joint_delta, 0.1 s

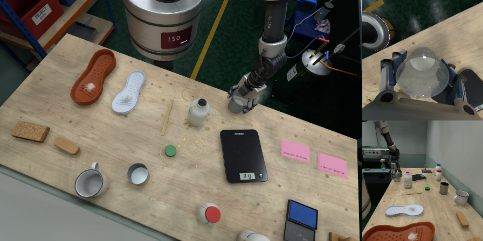R joints -17 59 93 0 28 99, 515 149 952, 0 0 -100, 99 14 0, 82. Torso joints 245. Camera 746 -308 1650, -32 24 -92, 41 91 9

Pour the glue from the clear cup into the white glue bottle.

R502479512504507495497
